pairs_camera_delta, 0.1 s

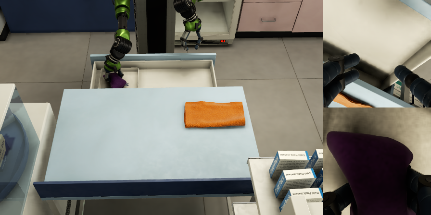R -263 -148 1985, 0 66 75, 86 -38 33, 10, tips 0 -13 146, 12 14 147, -12 15 147. L 158 -325 1907, -6 92 39, 90 -11 41, 45, tips 0 32 146, 12 -31 147, -12 -31 147. Base. Camera 1433, 0 -65 -76

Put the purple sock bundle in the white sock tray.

R: position x=+0 y=+0 z=+0 grip=+23 thumb thumb_x=+0 thumb_y=-18 thumb_z=+2 index index_x=+0 index_y=+17 index_z=+3 middle middle_x=+0 middle_y=+17 middle_z=+3 | L: position x=+0 y=+0 z=+0 grip=+1 thumb thumb_x=+0 thumb_y=+1 thumb_z=+0 index index_x=+0 index_y=+0 index_z=+0 middle middle_x=+0 middle_y=+0 middle_z=+0
